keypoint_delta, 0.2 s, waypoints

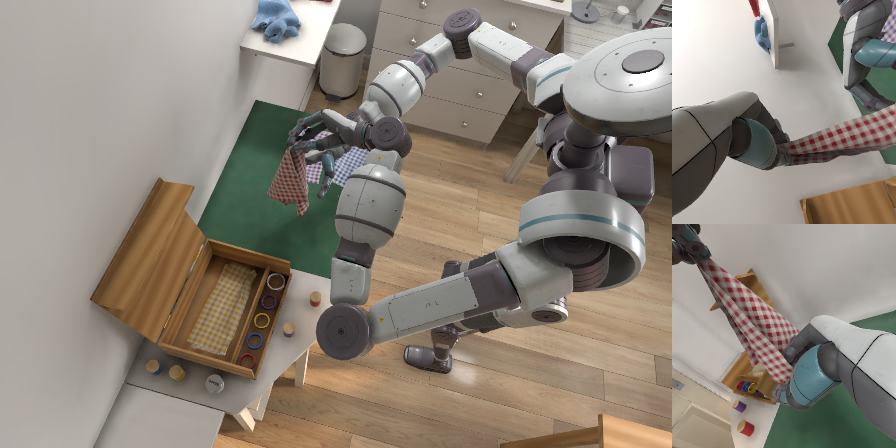R 30 1151 748, -7 36 -93, -100 1 8, 29, tips 21 33 153, 30 82 155, 5 83 155. L -17 932 744, -87 42 -25, 28 0 -96, 0, tips 21 -50 155, 30 -67 156, 6 -62 155. Base. Camera 1328, 8 87 49, 100 -9 0

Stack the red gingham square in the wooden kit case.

R501500500495500500504500499t500502500i500498500m500498500 L500500500t502486496i499509497m500504498 B500500500
